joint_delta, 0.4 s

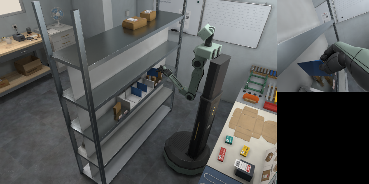R joints -14 -3 133 -43 -76 101, 598 -15 243, 84 13 -53, 19 -98 6, 0, tips 19 47 148, 30 66 150, 8 66 149, -13 52 67. Torso joints 697. Base. Camera -730 1636 1440, 57 -57 -58, -70 -71 1

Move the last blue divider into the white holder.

R308534476373391573500t501517494i499492497m499492496r500499501 B500500500
